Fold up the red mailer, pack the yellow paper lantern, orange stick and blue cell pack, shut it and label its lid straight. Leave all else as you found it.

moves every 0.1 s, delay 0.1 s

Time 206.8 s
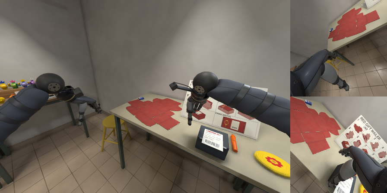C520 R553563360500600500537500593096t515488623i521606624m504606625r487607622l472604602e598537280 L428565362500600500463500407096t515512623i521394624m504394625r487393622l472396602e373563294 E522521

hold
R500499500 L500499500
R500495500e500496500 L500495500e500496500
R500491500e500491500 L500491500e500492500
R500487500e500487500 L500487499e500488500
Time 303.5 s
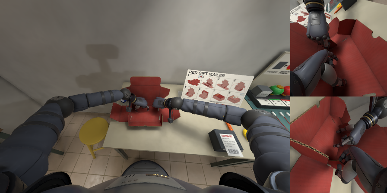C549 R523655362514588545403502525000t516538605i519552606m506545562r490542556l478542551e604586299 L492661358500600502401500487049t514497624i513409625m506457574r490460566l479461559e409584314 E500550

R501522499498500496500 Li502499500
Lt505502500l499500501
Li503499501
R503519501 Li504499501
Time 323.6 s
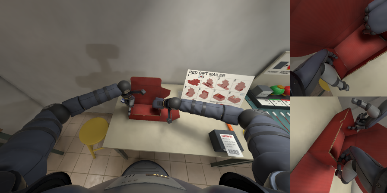C549 R523656362519587545404508525000t515536606i520550606m506545560r490543556l478542551e602587299 L472646350492589455490454412068t515512623i514401625m506459571r491460566l479461560e404589308 E500550

L493522497495500504500i499500500m500494506
L492521497i500502501m500494506
L492520497494499501500i502500501
L491519498i503496500m500494506
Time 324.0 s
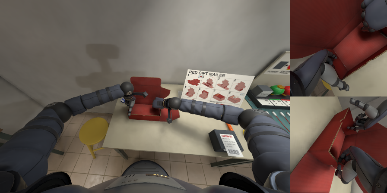C549 R523656362519587545404507525000t516536606i520550606m506545560r490543556l478542551e602587299 L472647349486589457490455411068t515512623i512400624m506459572r491460566l479461560e406588309 E500550

Li503495499m500495506
Li502496499m500497503
Lr499499501
hold
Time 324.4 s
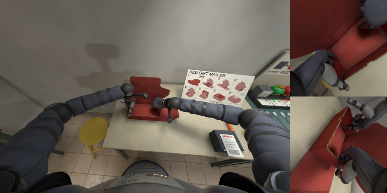C549 R523656362519587545404507525000t515536606i520550606m507545560r490543556l478542551e603587299 L472649348485588454490453412072t515513623i515396624m506455576r491460565l479461560e406589309 E500550

hold
Lr499499501
L494510501m501498502
hold
Lm501499502r499499502
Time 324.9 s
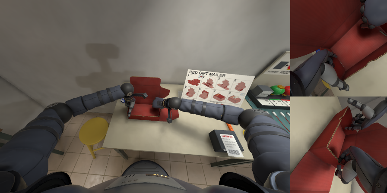C549 R523656362519587545404507525000t515536606i520550606m507545560r490543556l478542551e602587299 L472649348485588454490453413073t515512623i515394624m505455576r490460565l479461560e406589309 E500550

hold
hold
R501507505500500500500 L497504502498499500500m501499501
R500508506 L499499503500500499500
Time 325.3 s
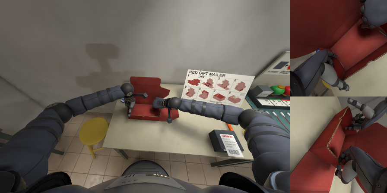C549 R523656362519587545404507525000t515536606i520550606m507545560r490543556l478542551e602587299 L472649348485588454490453412073t515512623i515394624m506455576r490460566l479461560e406589309 E500550

L499495505499497496500
L497492506497494493500m501501498
L495491506496492492500m501502498
L495491506496492493500m501502498r500500499
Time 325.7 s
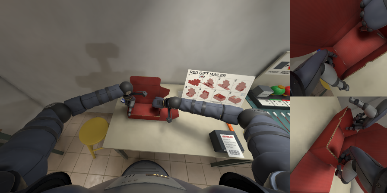C549 R522656363518587546403507525000t515536606i520550606m506545560r490543556l478542551e603587298 L473647348491588453490452413073t515512623i516394624m506454577r489459567l478461560e405589307 E500550

L494492505
L495494504m501501499r501501499
Li498500500m499501499
L500499502500500501500i497500500
